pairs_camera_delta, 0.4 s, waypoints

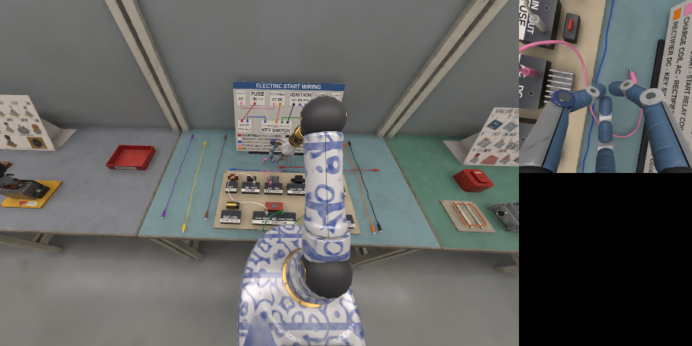R 71 -69 871, -53 45 72, 31 -69 65, 8, tips 0 -8 146, 12 7 146, -12 7 147. Base. Head 0 55. Camera 770, 0 -57 -82

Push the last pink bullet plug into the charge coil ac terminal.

position x=-1 y=-26 z=+26 rotation rx=-20.9 ry=+14.2 rz=+23.5 thumb thumb_x=+0 thumb_y=+1 thumb_z=+0 index index_x=+1 index_y=+0 index_z=+0 middle middle_x=+0 middle_y=+0 middle_z=+0 | base forward=+0 left=+0 turn_left=+0.0
